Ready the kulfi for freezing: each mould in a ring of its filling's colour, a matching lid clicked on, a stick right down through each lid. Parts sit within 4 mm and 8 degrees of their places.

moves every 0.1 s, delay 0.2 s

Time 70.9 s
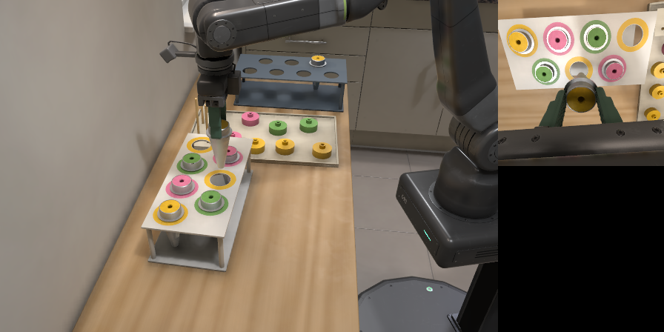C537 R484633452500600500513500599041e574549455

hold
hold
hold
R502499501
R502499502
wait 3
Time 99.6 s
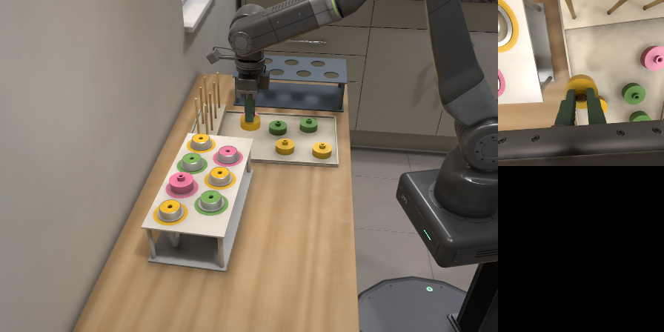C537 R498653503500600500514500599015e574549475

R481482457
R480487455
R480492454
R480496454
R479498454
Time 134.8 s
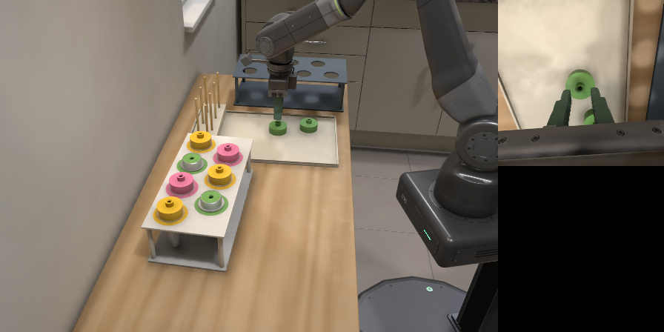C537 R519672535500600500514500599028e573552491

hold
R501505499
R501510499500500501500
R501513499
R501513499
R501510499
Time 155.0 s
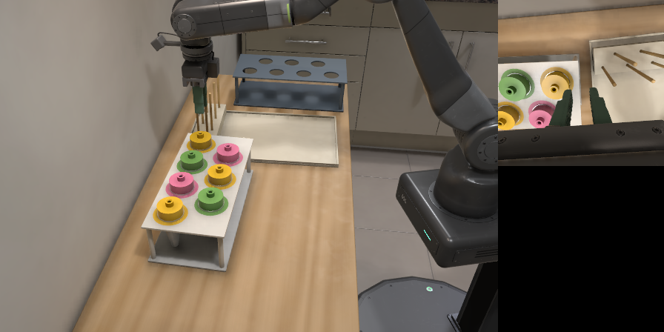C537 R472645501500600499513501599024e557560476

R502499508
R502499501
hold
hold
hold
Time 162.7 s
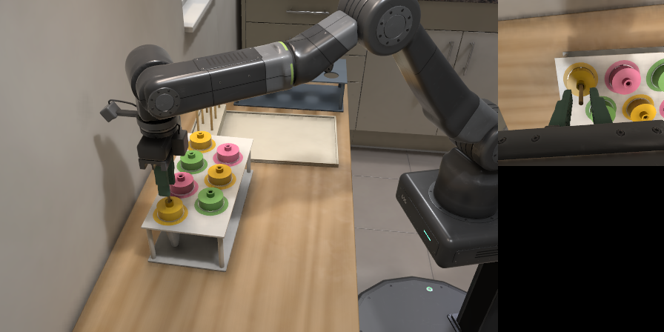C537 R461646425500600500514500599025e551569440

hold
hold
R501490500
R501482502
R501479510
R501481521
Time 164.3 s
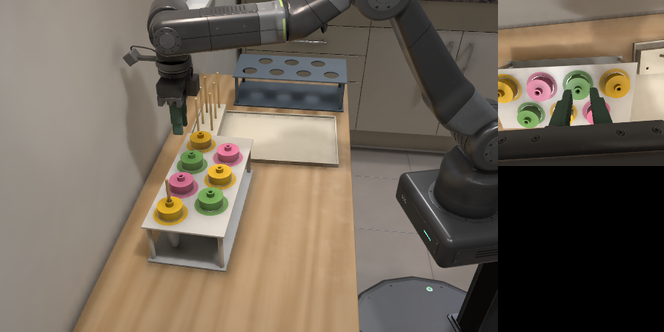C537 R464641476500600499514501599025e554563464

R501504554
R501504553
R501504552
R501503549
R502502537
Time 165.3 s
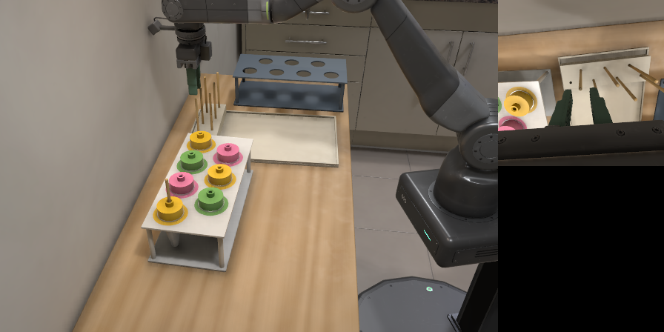C537 R466644519500600500514500599025e550568483

hold
hold
R501499498
R501499497
hold
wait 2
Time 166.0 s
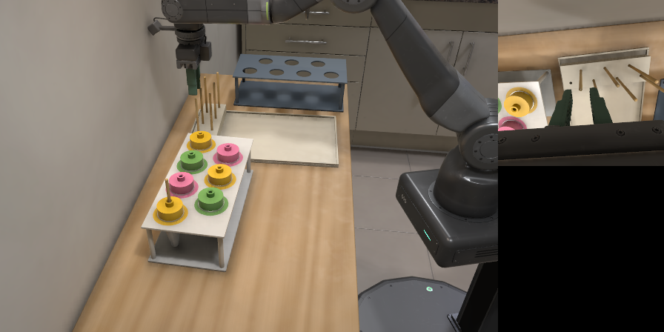C537 R466644518500600500514500599025e550568483

R502507499
R502515500
R502519500
R502519499
R501514499
R501508499
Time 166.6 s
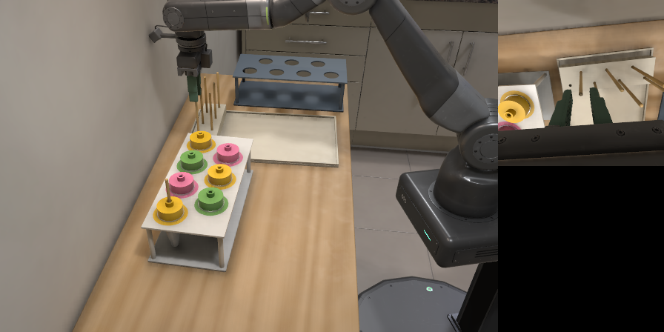C537 R466651518500600500514500599025e549569483

hold
hold
R501499499500500500476
hold
hold
hold
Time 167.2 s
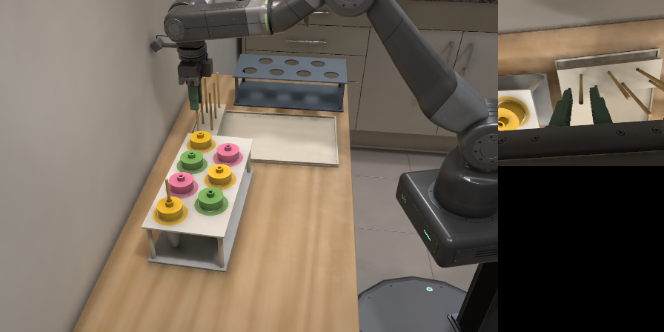C537 R466655518500600500514500599025e548570483

hold
hold
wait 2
R502491500
R502482499
R502469498
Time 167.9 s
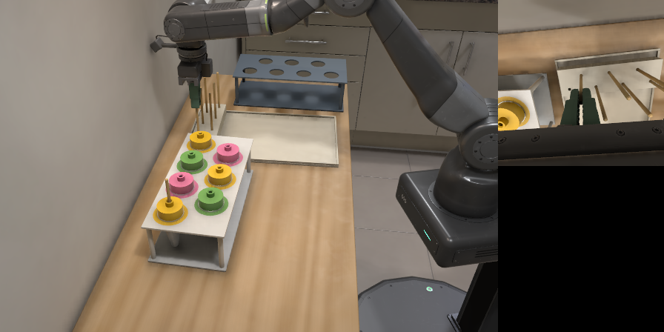C537 R466654518500600500514500599005e549570483

R502459494
R504456483
R507458472
R508462465
R509465462
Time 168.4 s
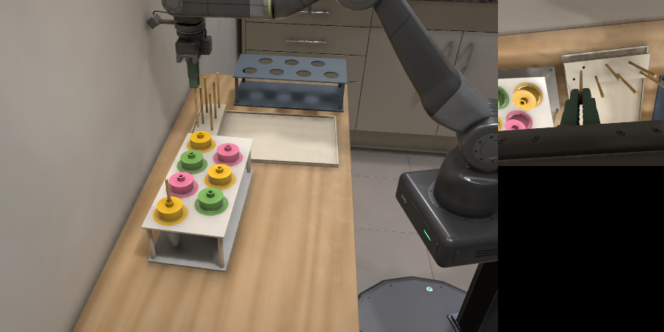C537 R467635513500600500514500599005e554564479

R509471458
R510477455
R511485452
R511491450
R511497450
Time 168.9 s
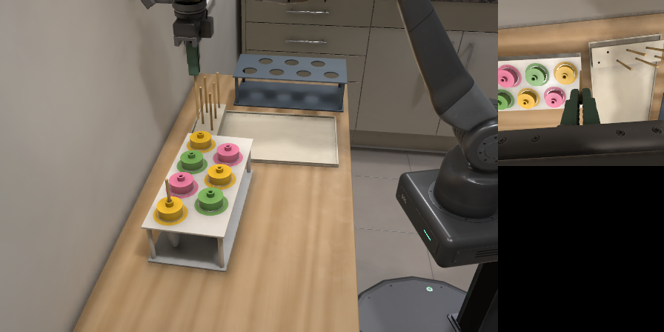C537 R470620490500600500514500599005e562556468

R511500450
R511501449
R511500449
R511501450
R511501451
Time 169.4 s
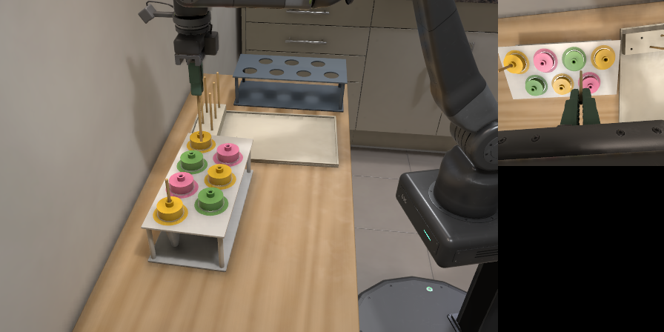C537 R475619459500600500514500599005e568553457

R511501452
R510500455
R508500466
R505500479
R503500491
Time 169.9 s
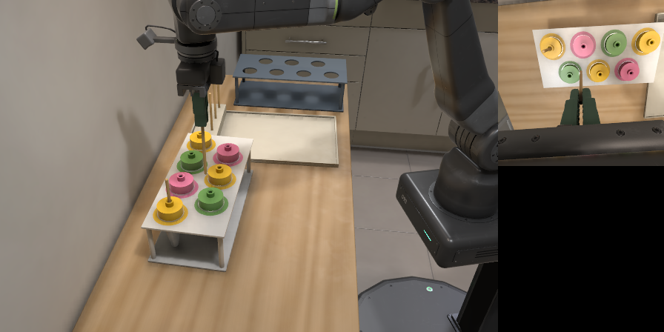C537 R479620434500600500514500599005e570552448

hold
R501499501
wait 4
R501500502
hold
hold
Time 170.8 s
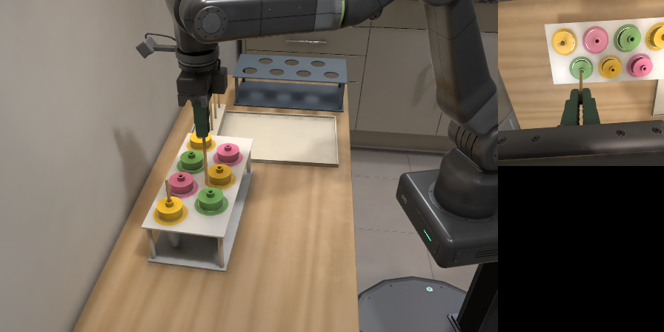C537 R479620432500600500514500599005e570552447

hold
R503502500
R505505500
R505507500
R503508501
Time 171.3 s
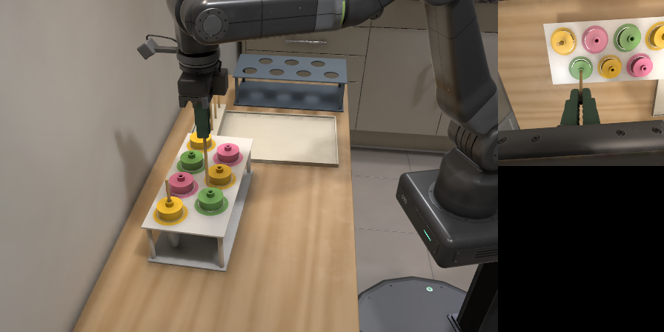C537 R480621432500600500514500599005e571552447

R501511501
R501516501
R501525500
R501532500
R501535500
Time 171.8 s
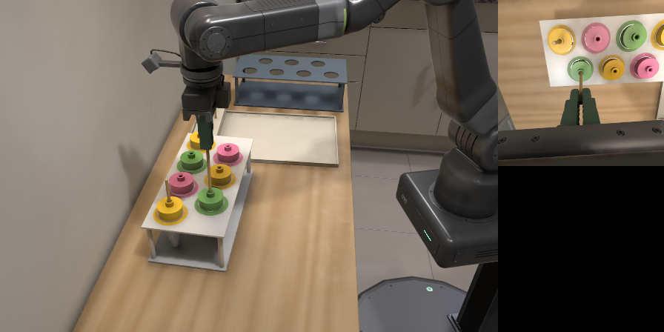C537 R480630432500600500514500599005e570553447

R501533501
R501524501
R501514500500500501520
R501506500
hold
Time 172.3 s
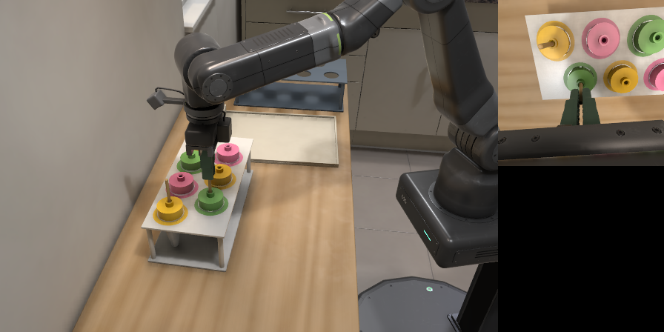C537 R480646432499600500514500599005e567555445

R501499501
hold
hold
hold
hold
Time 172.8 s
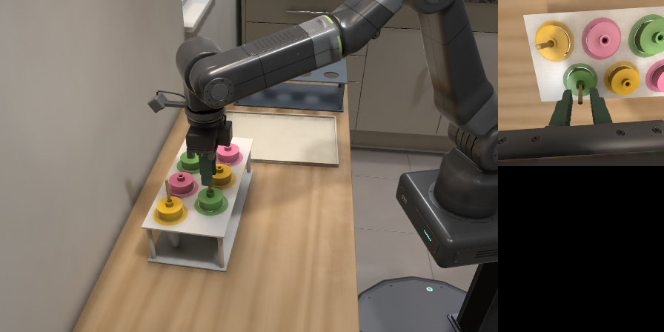C537 R480646432499600500514500599025e567555445

R501491500
R501482502
R500478510
R499479521
R497487537
R495496549
R494501554
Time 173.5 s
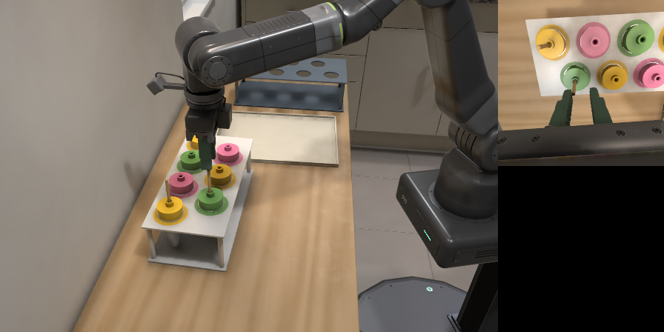C537 R480637439499600500514500599025e569553450

R495502555
R495503554
R495504554
R495506554
R495506554
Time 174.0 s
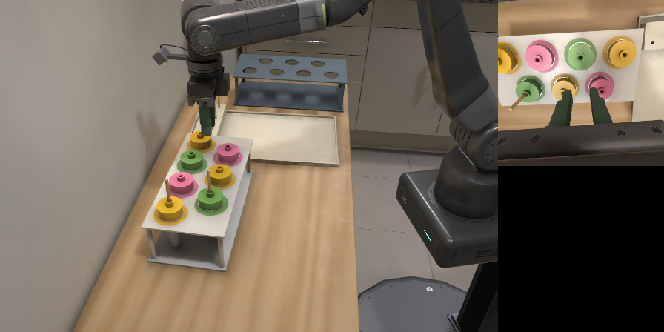C537 R478638468499600499514501599025e567553462

R495505554
R495505553
R495505553
R495506553
R495505552
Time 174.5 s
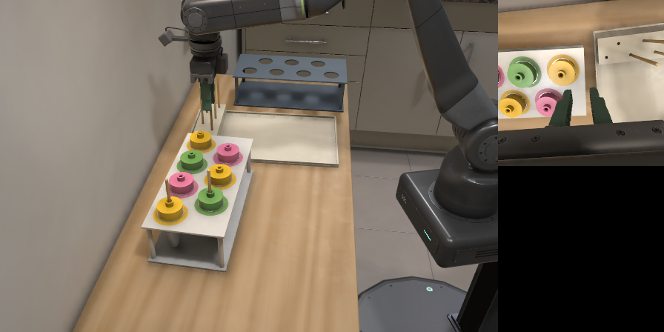C537 R476642502500600499514501599025e561557475

R496505549
R497503537
R498501523
R500500509
R501499502
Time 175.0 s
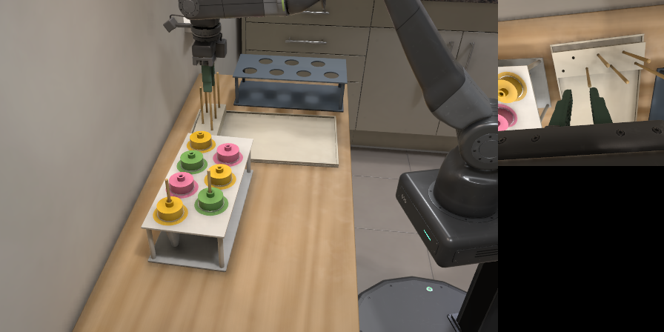C537 R474644524500600499514501599025e556563486

hold
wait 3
R501499498
R501499497
hold
hold
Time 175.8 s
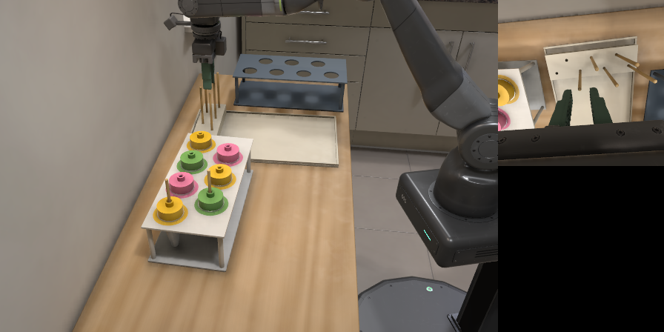C537 R474644525499600500514500599025e556563486

hold
R502507499
R502515499
R502520499
R501519499
R501514499
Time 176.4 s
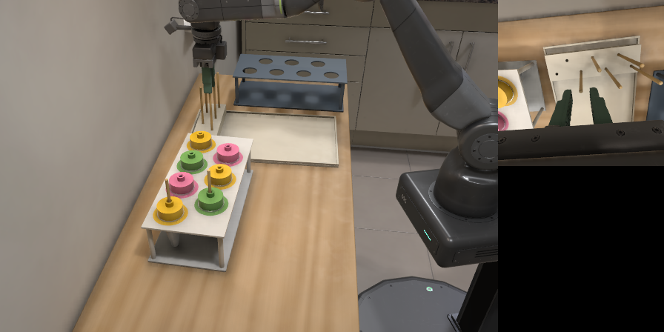C537 R474649525499600500514500599025e555564486

R501508499
hold
hold
R501499500500500500476
hold
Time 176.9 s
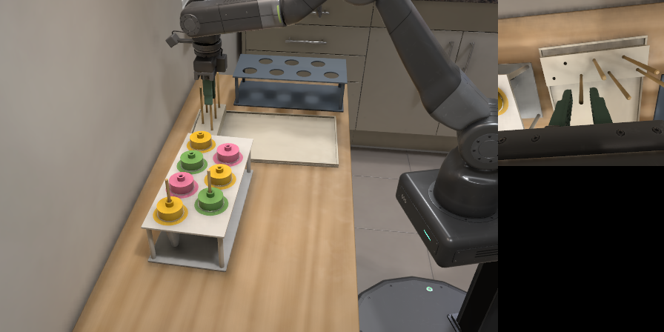C537 R474655525500600500514500599025e554565486

hold
hold
hold
hold
hold
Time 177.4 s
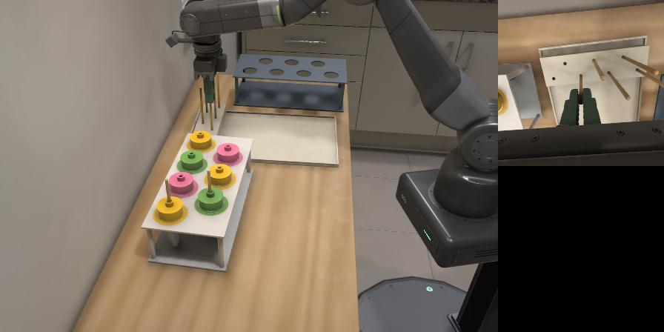C537 R474655525500600500514500599005e553565486

hold
R502491499
R502481498
R501468497
R500459492
R499460479
R498464466
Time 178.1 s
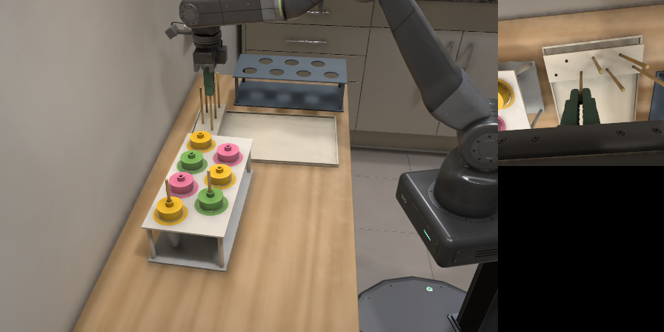C537 R474645524499600500514500599005e557562485

R498467458
R498469455
R497472454
R496476453
R496481450
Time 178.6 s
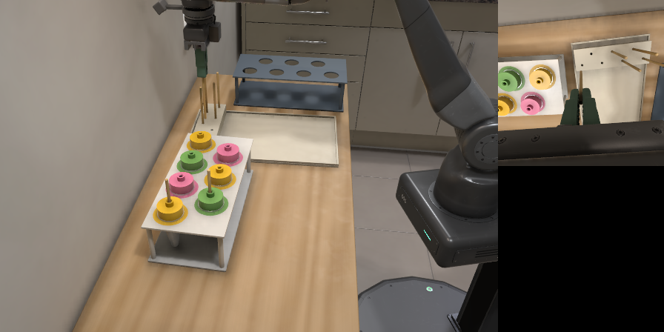C537 R472626504500600500514500599005e560558474

R497486448
R497492448
R496497448
R496500447
R496501447
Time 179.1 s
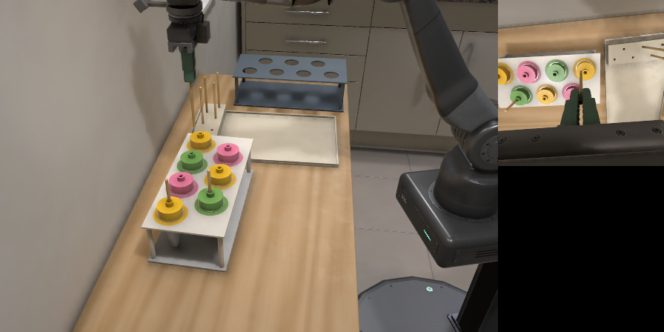C537 R468618476500600500514500599005e560558462

R497501449
R497502452
R498501464
R499500478
R500500490
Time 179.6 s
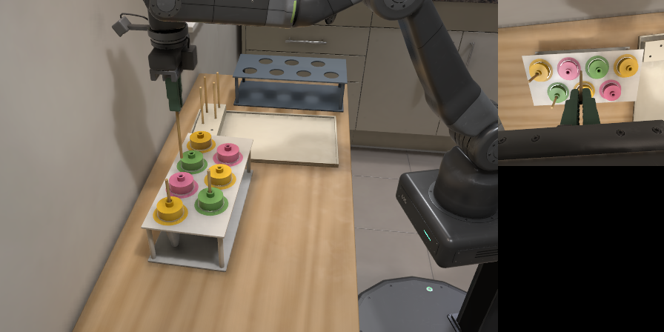C537 R464620449500600500514500599005e557562451

hold
hold
hold
hold
R501499501
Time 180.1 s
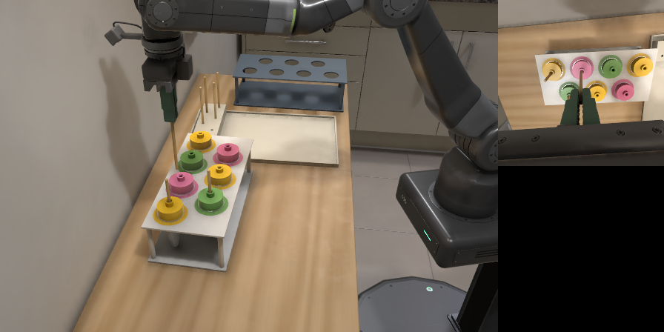C537 R463620445500600500514500599005e556562450

R501499502
hold
hold
hold
R504502500
R506505500
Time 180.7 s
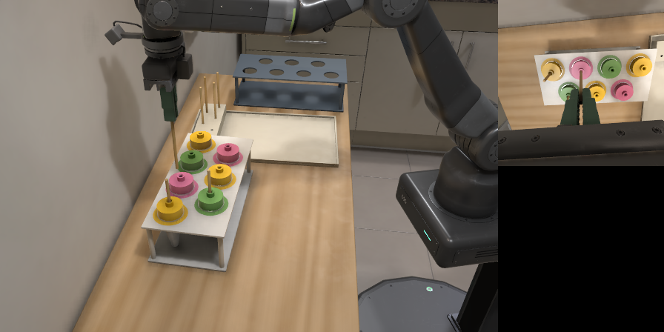C537 R463620445500600500514500599005e556562450

R505507500
R503509500
R501512500
R501516500
R501524501
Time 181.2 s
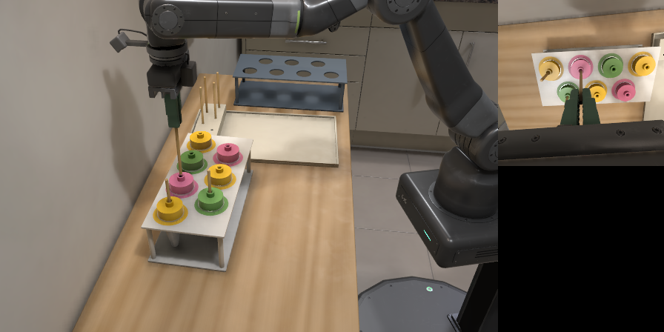C537 R465625445500600500514500599005e558561450

R501532501
R501536500
R501533500
R501524500
R501514501500500500520
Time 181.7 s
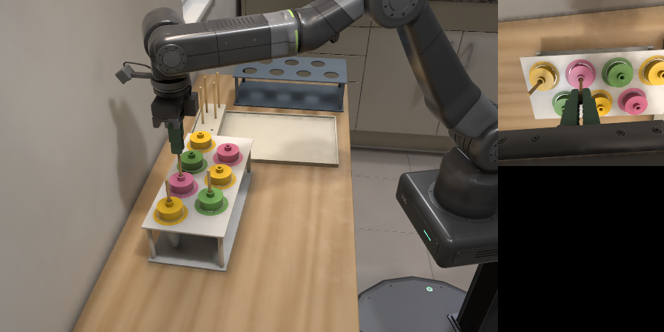C537 R465643445500600500514500599005e556563450

hold
R501501500
hold
hold
hold
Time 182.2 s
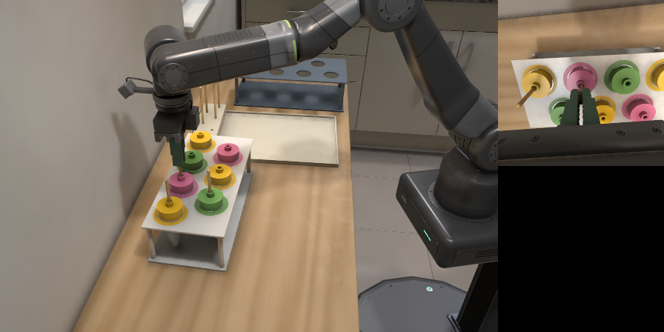C537 R465646445500600500514500599025e555564449

hold
hold
hold
R501491501
R501483502
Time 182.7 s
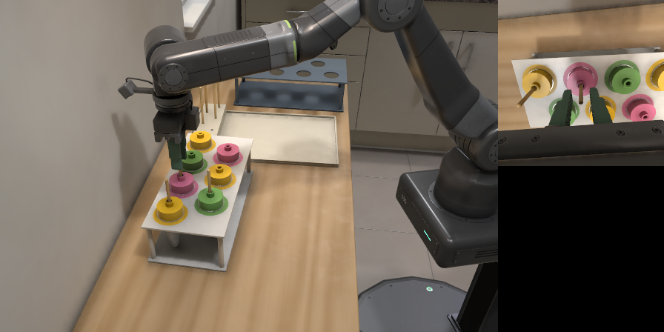C537 R465645445500600500514500599025e555564449

R501478508
R501479516
R501488531
R500498544
R500504551
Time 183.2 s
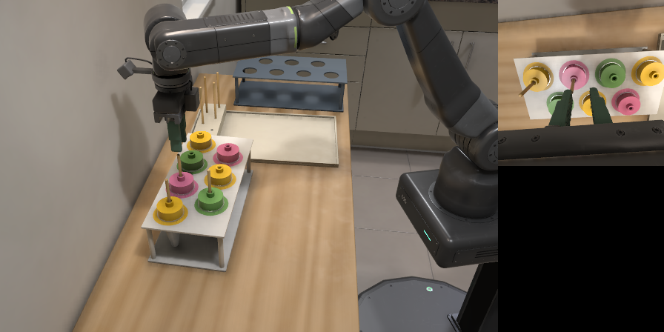C537 R465637452500600500514500599025e557561453

R501504553
R501504553
R500504552
R500504552
R500504553
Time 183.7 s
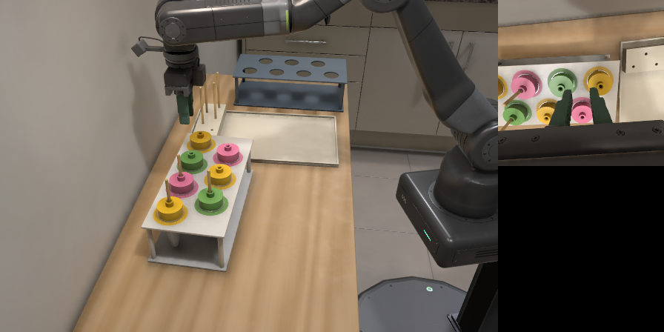C537 R466640484500600499514501599025e556561466

R501505553
R501504552
R500504551
R500504551
R500504550
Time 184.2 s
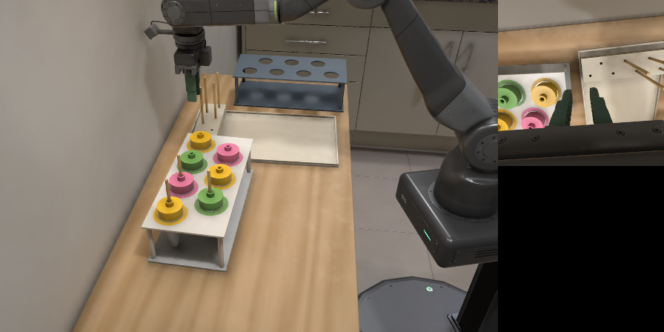C537 R467642511500600499514501599025e552565479

R501503547
R501502535
R501501522
R501500509
hold
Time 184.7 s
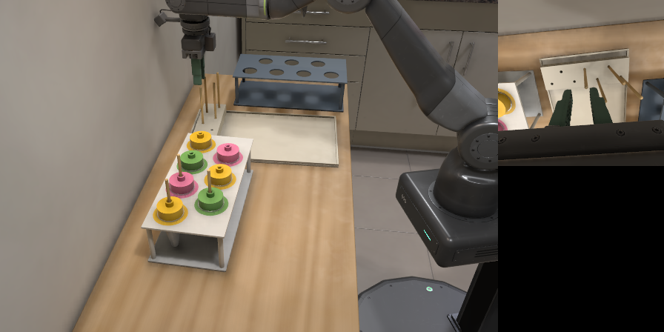C537 R468644533500600499513501599025e549571490

R501499499
hold
R501501499
R501507499
R501514499
R501519498
